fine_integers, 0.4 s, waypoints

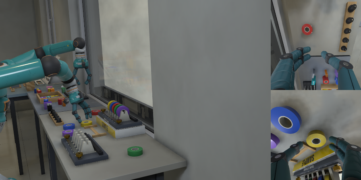R 534 59 42, 30 -18 -94, 52 85 0, 70, tips 0 -44 146, 12 43 146, -12 44 147. L 539 330 193, 0 1 -100, -99 -16 0, 28, tips 0 23 145, 12 -22 147, -12 -22 147. Base. Camera 560 -1620 487, 15 97 -18, 99 -16 -6
53356,5895,4169,7554,26910,-1389,7020,0,-4375,14554,1152,4312,14648,-1152,4397,14679,53936,33017,19266,-23964,20297,112,2750,0,2262,14547,1152,-2197,14684,-1152,-2200,14686,0,0,0

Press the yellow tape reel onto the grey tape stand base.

53914,5488,1951,7544,26921,-1377,7187,0,-4475,14554,1151,4412,14648,-1151,4426,14680,53921,32979,19212,-23970,20296,119,2690,0,2223,14493,1152,-2153,14662,-1151,-2190,14692,-2,-16,0
